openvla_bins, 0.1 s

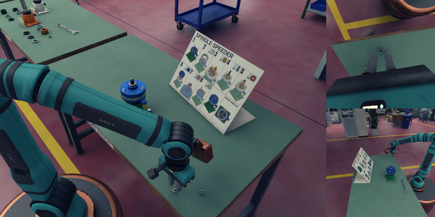R 41 255 843, 0 75 66, -71 -47 53, 22. Camera 789, -1 -75 -66

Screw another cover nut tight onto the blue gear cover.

127 132 132 128 129 127 58
